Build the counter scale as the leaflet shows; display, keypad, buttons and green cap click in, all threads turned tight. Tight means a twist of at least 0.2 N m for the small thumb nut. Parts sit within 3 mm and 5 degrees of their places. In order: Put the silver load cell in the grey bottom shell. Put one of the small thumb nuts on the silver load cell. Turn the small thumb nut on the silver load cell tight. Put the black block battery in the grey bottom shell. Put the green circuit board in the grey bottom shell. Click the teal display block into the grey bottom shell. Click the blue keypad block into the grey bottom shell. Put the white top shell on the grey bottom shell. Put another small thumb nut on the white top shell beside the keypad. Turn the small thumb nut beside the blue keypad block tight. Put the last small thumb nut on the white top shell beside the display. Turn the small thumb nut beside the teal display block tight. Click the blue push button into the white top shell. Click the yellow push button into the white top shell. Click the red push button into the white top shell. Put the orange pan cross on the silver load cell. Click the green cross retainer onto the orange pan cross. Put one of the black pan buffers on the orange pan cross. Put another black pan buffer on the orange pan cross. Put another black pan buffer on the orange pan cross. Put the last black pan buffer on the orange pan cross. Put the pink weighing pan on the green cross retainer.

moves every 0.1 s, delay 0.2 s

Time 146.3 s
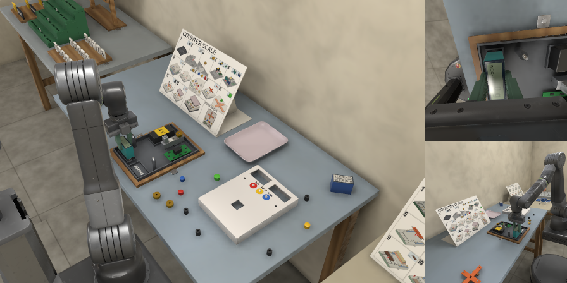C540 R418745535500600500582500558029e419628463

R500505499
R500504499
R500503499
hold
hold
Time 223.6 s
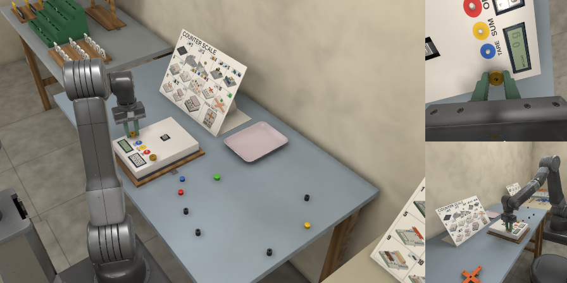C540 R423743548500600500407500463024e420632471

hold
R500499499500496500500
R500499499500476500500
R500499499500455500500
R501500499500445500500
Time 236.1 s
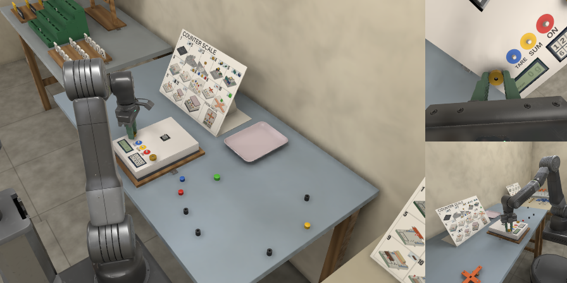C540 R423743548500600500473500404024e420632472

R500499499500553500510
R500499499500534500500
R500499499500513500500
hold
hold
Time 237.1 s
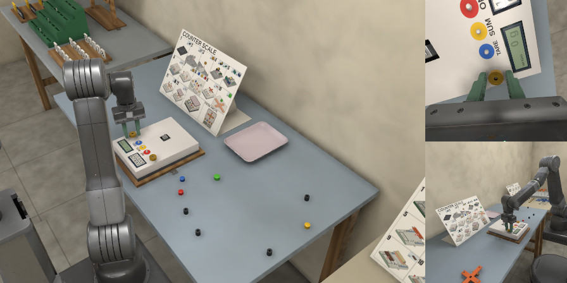C540 R423743548500600500407500462034e420632472

R500499499500443500500
R500500499500442501500
R500500499500442501500
R501499499500443500500
R500499499500443500500
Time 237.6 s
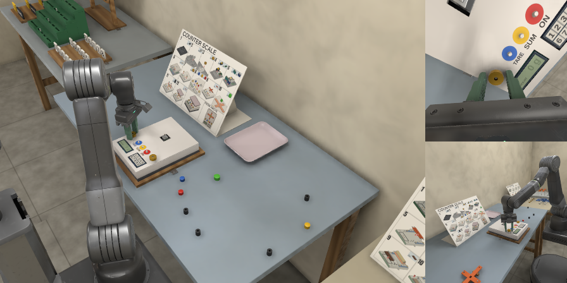C540 R423743548500600500476500403034e420632472

R500499499500442500500
R500500500500442500500
R500499499500443500500
R500499499500443500500
R500499499500442500500
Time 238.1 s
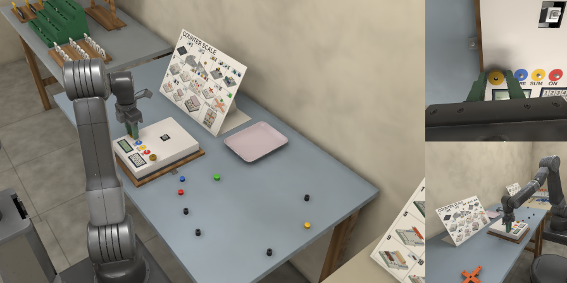C540 R423743548500600500573500431034e420632472

R500500499500442500500
R501500499500443500500
R501499499500443500500
R500499499500443500500
R500499499500442500500
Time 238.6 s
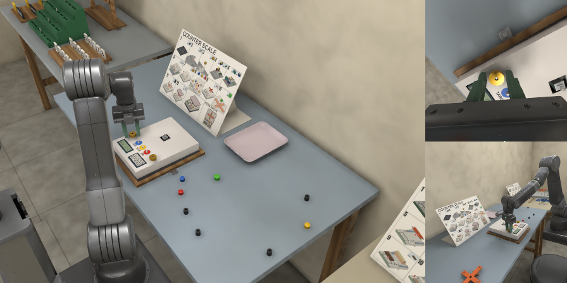C540 R423743548500600500596500530034e420632472

R500500499500442500500
R500499499500443500500
R500499499500443500500
R500499499500442500500
R501500499500442500500
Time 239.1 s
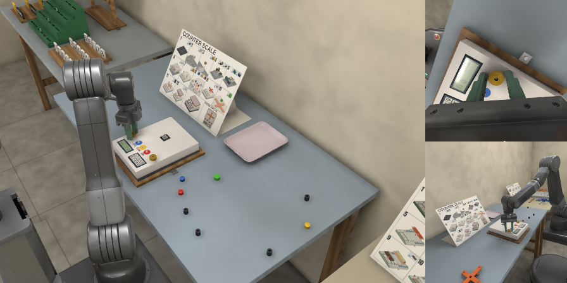C540 R423743548500600500521500598034e420632471

R501500499500443500500
R501499499500443500500
R500499499500446500466
R500499499500466500500
R500500499500487500500
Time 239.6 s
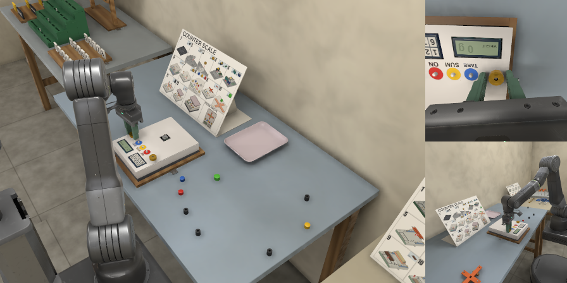C540 R423743548500600500425500567034e420632472

hold
hold
hold
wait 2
R500499499500524501500
R500499500500547501500
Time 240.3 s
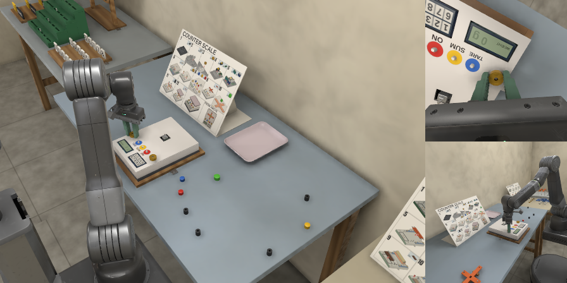C540 R423743548500600500409501541024e420632472

R500499499501557500500
R500499499501557500500
R500499499500558500500
R500499499500558500500
R500499499500557500500
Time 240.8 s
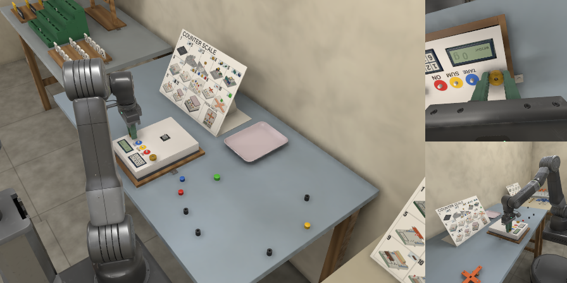C540 R423743548500600500461500592024e420632471

R500499499500557500500
R501499499500558500500
R501499499500558500500
R501499499500557500500
R500499499500557500500
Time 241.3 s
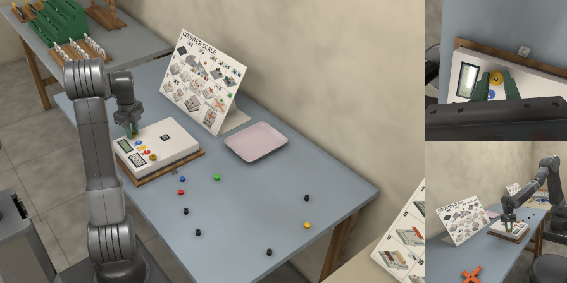C540 R423743549500600500562500579024e420632472

R500499499500558500500
R500499499500558500500
R500499499500558500500
R500499499500557500500
R500499499500557500500
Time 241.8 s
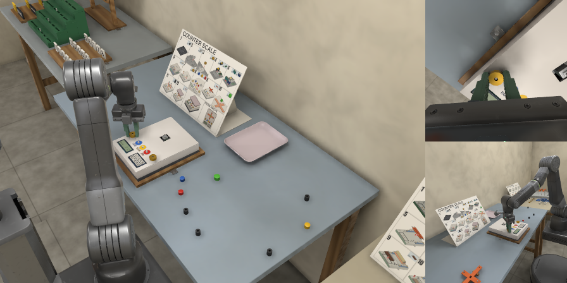C540 R423743549500600500599500485024e420633472

R500499499500558500500
R500499499500558500500
R500499499500557500500
R500499499500557500500
R500499499500558500500
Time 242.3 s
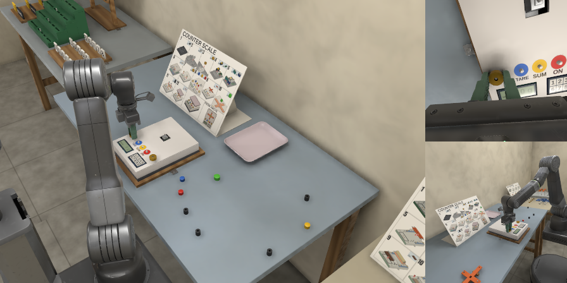C540 R423743549500600500535500407024e420632472

R500499499500558500500
R500499499500557500500
R500499499500557500500
R500499499500554500510
R500499499500535500500
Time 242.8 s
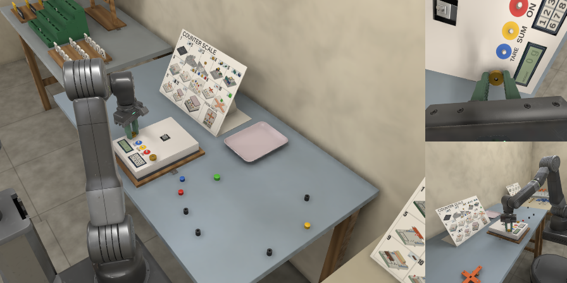C540 R423743548500600500436500423024e420632471

hold
hold
R500500499500496500500
R500500499500476500500
R500500499500455500500
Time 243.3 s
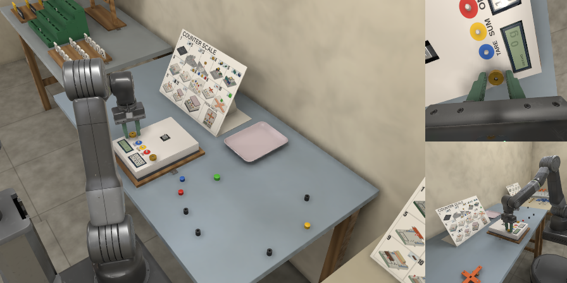C540 R423743548500600500406500465034e420632471

R501499499500444500500
R501499499500442500500
R501499499500442500500
R500499499500442500500
R500499499500441500500
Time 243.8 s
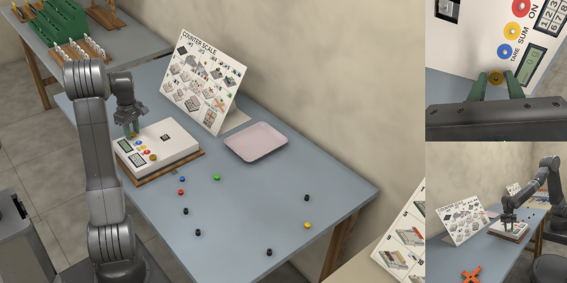C540 R423743548500600500457500410034e420632471

R500500499500441500500
R500500500500442500500
R500500500500442500500
R501499499500442500500
R501499499500442500500
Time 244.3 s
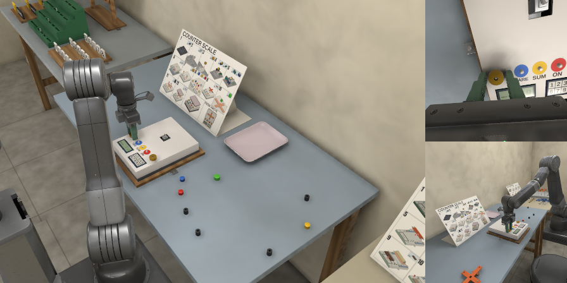C540 R423743548500600500559500419034e420632472

R500499499500442500500
R500499499500442500500
R500499499500442500500
R500499499500442500500
R500500499500441500500
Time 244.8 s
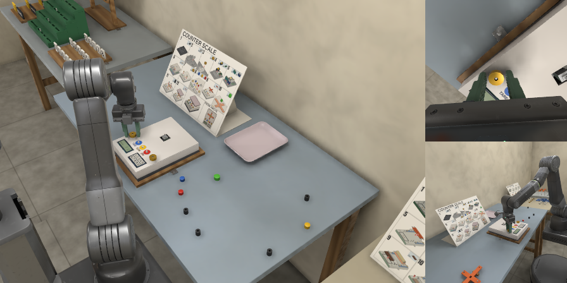C540 R423743548500600500599500512034e420632472

R500500499500441500500
R500499499501442500500
R500499499501442500500
R501499499500442500500
R501500499500446500466
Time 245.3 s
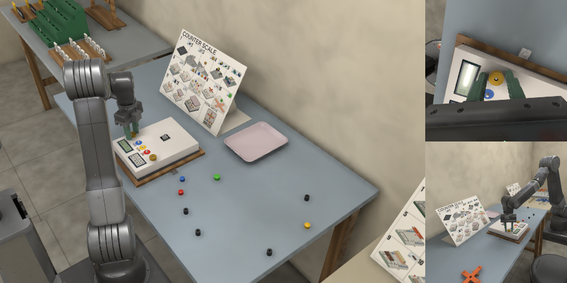C540 R423743548500600500536500593034e420632472

R500500499500466500500
R500499499500487500500
hold
hold
hold
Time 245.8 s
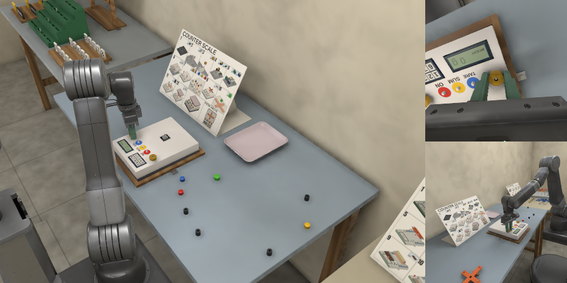C540 R423743548500600500465500594024e420633472

R500499499500504500500
R500499499500522500500
R500499499500542500500
R501499499500553500500
R501499499500555500500
R501499499500555500500
